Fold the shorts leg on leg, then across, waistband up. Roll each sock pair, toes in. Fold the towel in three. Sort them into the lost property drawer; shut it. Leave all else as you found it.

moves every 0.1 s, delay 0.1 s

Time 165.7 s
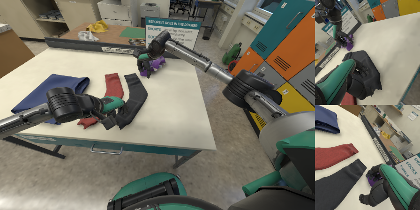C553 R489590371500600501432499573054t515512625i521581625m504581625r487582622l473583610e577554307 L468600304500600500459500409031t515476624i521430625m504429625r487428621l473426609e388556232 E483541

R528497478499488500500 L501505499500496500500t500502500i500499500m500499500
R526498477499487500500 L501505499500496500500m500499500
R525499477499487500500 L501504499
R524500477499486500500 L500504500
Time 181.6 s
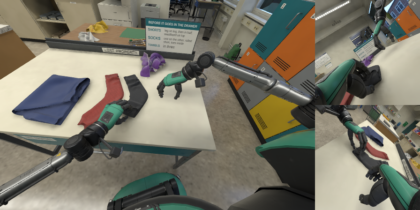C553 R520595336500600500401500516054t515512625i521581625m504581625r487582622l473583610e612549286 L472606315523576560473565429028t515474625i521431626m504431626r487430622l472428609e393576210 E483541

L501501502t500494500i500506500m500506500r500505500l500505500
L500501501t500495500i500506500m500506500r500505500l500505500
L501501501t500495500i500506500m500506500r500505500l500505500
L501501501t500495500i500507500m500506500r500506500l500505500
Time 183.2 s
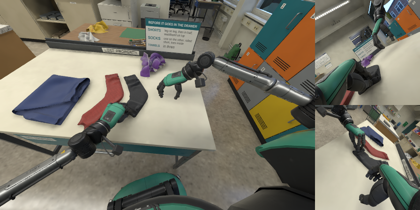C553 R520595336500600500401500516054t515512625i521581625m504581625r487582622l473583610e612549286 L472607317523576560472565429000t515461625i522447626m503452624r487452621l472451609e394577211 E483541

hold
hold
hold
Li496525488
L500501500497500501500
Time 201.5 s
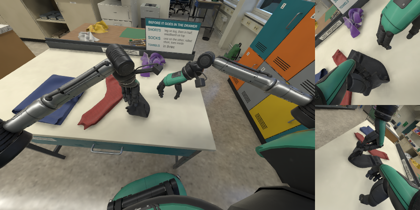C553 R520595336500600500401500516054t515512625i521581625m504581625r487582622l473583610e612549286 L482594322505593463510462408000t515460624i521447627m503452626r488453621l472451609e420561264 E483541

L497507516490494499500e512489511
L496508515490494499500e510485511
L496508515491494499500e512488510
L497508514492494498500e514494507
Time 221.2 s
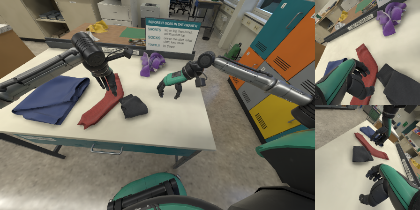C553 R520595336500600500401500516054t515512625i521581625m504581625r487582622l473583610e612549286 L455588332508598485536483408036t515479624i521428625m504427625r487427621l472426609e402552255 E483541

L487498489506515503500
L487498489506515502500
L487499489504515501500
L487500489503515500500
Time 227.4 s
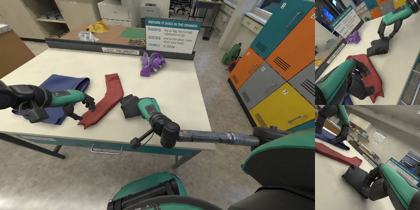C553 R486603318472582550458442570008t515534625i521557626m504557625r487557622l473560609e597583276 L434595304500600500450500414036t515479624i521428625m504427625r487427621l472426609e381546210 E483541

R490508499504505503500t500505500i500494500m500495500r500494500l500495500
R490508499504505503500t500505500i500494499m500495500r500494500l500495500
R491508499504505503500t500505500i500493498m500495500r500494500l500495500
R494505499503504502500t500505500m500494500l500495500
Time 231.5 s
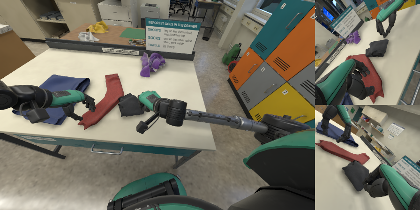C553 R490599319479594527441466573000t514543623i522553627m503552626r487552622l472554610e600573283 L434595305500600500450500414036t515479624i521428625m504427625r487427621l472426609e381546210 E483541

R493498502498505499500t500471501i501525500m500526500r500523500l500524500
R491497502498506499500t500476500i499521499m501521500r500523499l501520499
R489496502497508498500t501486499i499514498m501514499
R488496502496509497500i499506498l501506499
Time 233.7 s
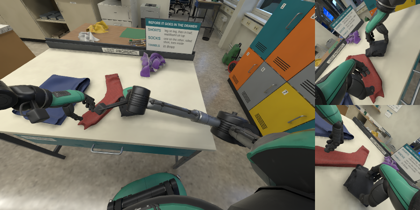C553 R475599321494599514462485591051t515514624i521579626m504579625r487580622l472582609e569584291 L434595305500600500450500414036t515479624i521428625m504427625r487427621l472426609e381546210 E483541

R498510500e499500501
R499511500499500500500
R500511501
R500510501
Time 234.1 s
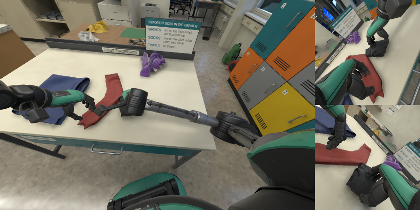C553 R475604321495599512461487591051t515514624i521579626m504579625r487580622l472582609e570584291 L434595304500600500450500414036t515479624i521428625m504427625r487427621l472426609e381546210 E483541

R500509501
R500508501i501500499m501500500
R500507501
hold
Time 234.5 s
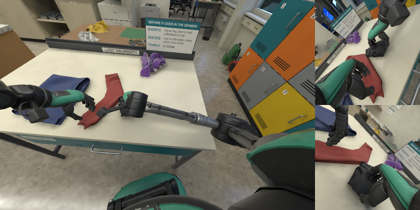C553 R474606322494599513461486591050t515514624i521579625m504579625r487580622l472582609e570584290 L434595305500600500450500414036t515479624i521428625m504427625r487427621l472426609e381546210 E483541

Rm500501501
Rm500502501
Rt500501501
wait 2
Ri500501501m500502501
hold
Rm500503501
Rt500500499
hold
Rm499502501
hold
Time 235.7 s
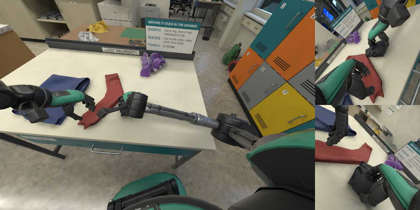C553 R474606322494599513462486591050t515515624i521580626m504580625r487580622l472582609e570585290 L434595305500600500450500414036t515479624i521428625m504427625r487427621l472426609e380546211 E483541

Ri499500500
Rm500502501
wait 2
Rt500504501i501496500m500497501r500496500l500496500
Rt500505500i501495500m500495500r500495500l500495500
R501504500i501495500m500495500r500495500l500495500
R501504499t500504500i500494500m500494500r500495500l500495500
R501504498t500504500i500494500r500495500l500495500
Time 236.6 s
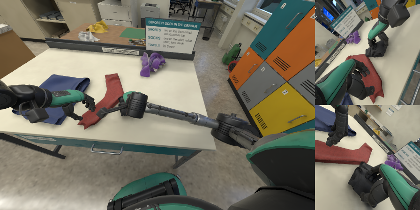C553 R474606322494599513462485591042t515519624i521576626m504576625r487575622l472576609e570585290 L434595305500600500450500414036t515479624i521428625m504427625r487427621l472426609e381546210 E483541

R501504497i500494500m500495500r500494500l500495500
Rt500504500i500493500m500495500r500494500l500495500
R502505498t500504500i500493499m500495500r500494500l500495500
R502505498t500504500i500492499m500495500r500494500l500495500
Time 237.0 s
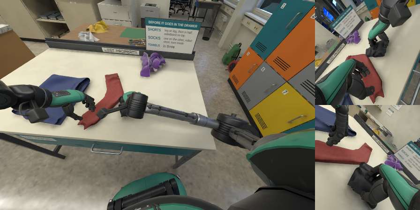C553 R474606322494599513462485591034t515522624i521572626m504571625r487567622l472570609e570585290 L434595305500600500450500414036t515479624i521428625m504427625r487427621l472426609e381546210 E483541

R502505497t500505500i500492499m500495500r500494500l500495500
Rt500505500m500495500r500494500l500495500
R501505497t500505500i500499500m500495500r500494500l501495500
Rt500506500m500495500r500494500l501495500
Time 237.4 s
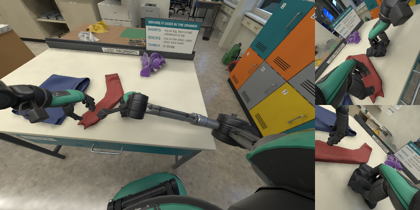C553 R475606321494599513462485591026t515526625i521567626m504567625r487560622l472563609e571585290 L434595305500600500450500414036t515479624i521428625m504427625r487427621l472426609e381546210 E483541

R501505497t500506500m500498500r500494500l500495500
Rt500507500m500499500r500494499l500495500
R502505497t500508499r500494499l500495500
Rt500508499r500494500l500495500
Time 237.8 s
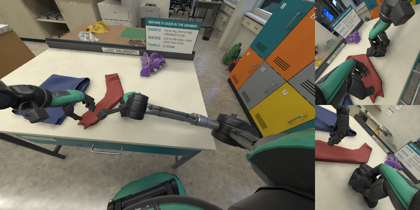C553 R475606321494599513462485591023t515530625i521569626m504567626r487554622l472557609e571585290 L434595305500600500450500414036t515479624i521428625m504427625r487427621l472426609e381546210 E483541

R501504497t500508499r500495500l500495500
Rt500507499l500495500
R501505498t500508499m500498499
Rt500506498i500496499r500507500l500503500
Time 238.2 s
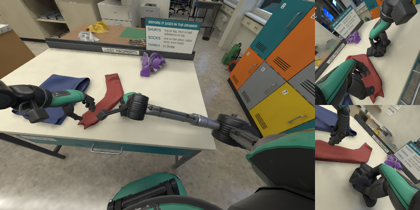C553 R475606320494599513462485591018t515535625i521569626m504567626r487549622l472550609e571585290 L434595305500600500450500414036t515479624i521428625m504427625r487427621l472426609e381546210 E483541

R501504499t502520493i500488497m500493498r501512499l500513500
Rt503532485i499480494m501489497r501510499l500512500
Rt504535481i499478493m501488496
Ri499479493
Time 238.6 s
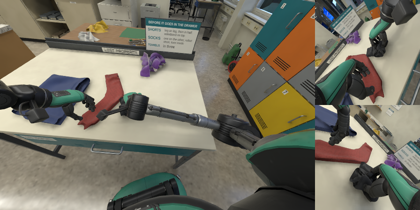C553 R475606320494599513462485591007t516544623i521567625m504565625r487560622l472561609e571585290 L434595305500600500450500414036t515479624i521428625m504427625r487427621l472426609e381546210 E483541

hold
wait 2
R500500500
R501499499499499499500
R502497498499498499500
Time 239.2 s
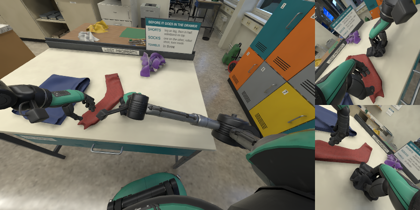C553 R475605320494599513461486591006t516544623i520566625m504565625r488561622l472562609e571585290 L434595304500600500450500414036t515479624i521428625m504427625r487427621l472426609e381546210 E483541

R502494498499497499500
R503491499499496500500
R503490499499496500500
R504491500499495499500
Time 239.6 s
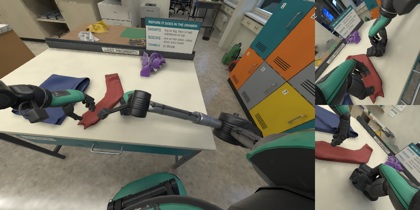C553 R476602319494599512456487589006t516544623i520566625m504565625r488561622l472562609e572584290 L434595304500600500450500414036t515479624i521428625m504427625r487427621l472426609e381546210 E483541

R505492500499494499500
R507493500499493500500
R508493500499493500500
R511495500499493499500
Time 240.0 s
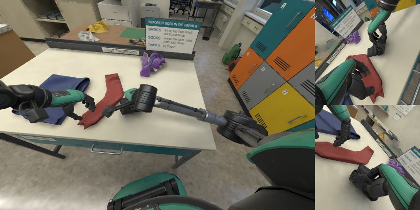C553 R479600319494599510448488585006t516544623i520566625m504564625r488561622l472562609e577581291 L434595304500600500450500414036t515479624i521428625m504427625r487427621l472426609e381546210 E483541

R512495501499492499500
R512496500498493500500
R511497500498494500500
R509498500499496500500
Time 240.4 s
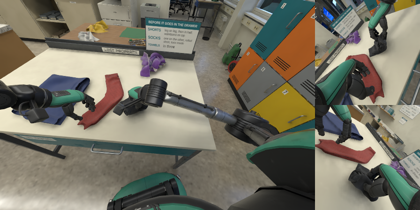C553 R484598319494600508440490579006t516544623i520566625m504564625r488561622l472562609e583579291 L434595304500600500450500414036t515479624i521428625m504427625r487427621l472426609e381546210 E483541

R506500500500497500500
R503500500
hold
hold
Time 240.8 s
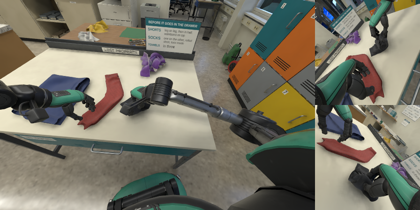C553 R485598320494600508438490578006t517544623i520566625m504564625r488561622l472562609e586578290 L434595304500600500450500414036t515479624i521428625m504427625r487427621l472426609e381546210 E483541

hold
R504500500499499499500
R508499501499497499500
R513499503500495500500
R517499504500494500500
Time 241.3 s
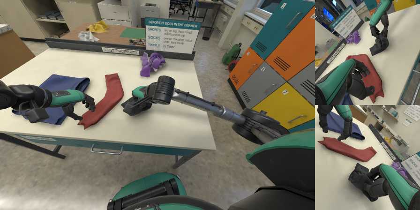C553 R488598320494600507435491575006t517545623i520566625m504564625r488561622l472562609e589576289 L434595304500600500450500414036t515479624i521428625m504427625r487427621l472426609e381546210 E483541

R522500504500493500500
R524500504499492500500
R525500504499491500500
R525500504499491499500r500499500e528476491
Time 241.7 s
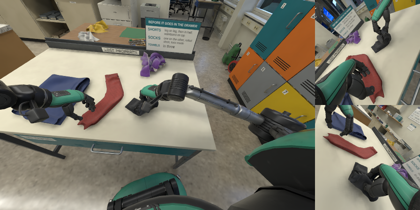C553 R497598322494600506427491567005t517545623i520566625m504564625r488561622l472562609e601570286 L434595304500600500450500414036t515479624i521428625m504427625r487427621l472426609e381546210 E483541

R525500503499491499500
R525499503499491500500
R525500502499491500500
R525499502500491500500
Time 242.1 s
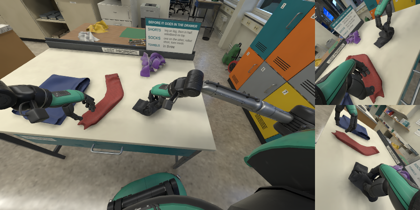C553 R506598324494600504419492559005t518545623i520566625m504564625r487560622l472562609e609562283 L434595305500600500450500414036t515479624i521428625m504427625r487427621l472426609e381546210 E483541

R525500501500491500500
R525499501499492499500t502529483
R525500501499492499500
R524499501499491500500
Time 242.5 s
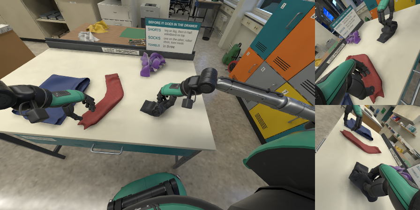C553 R518598324494600503412493547005t518545622i520566625m504564625r488560622l472562609e619549276 L434595305500600500450500414036t515479624i521428625m504427625r487427621l472426609e381546210 E483541

R525500500499491500500
R525500499499492500500
R525500499500493500500
R525500499500494501500
